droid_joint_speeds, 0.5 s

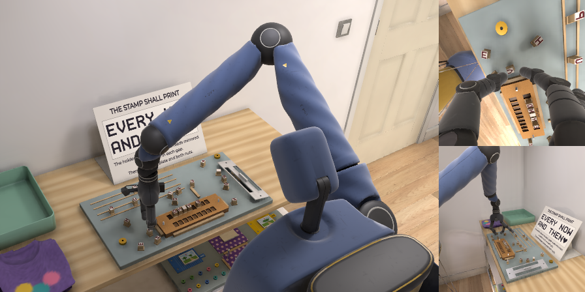R joints 128 2 -124 112 -47 24 -142, 616 127 85, -1 -1 -100, 94 -34 0, 73, tips 0 -20 177, 15 24 178, -15 126 155. Torso joints 551. Base. Camera -499 650 1310, 66 -46 -60, -54 -84 6

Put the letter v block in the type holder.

[-0.02, -0.01, -0.01, 0.00, 0.01, -0.04, -0.03, 0.52, 0.000, 0.000, 0.000, 0.000, 0.000, 0.000, 0.000, 0.000, 0.000, 0.000, 0.000, 0.000, 0.000]
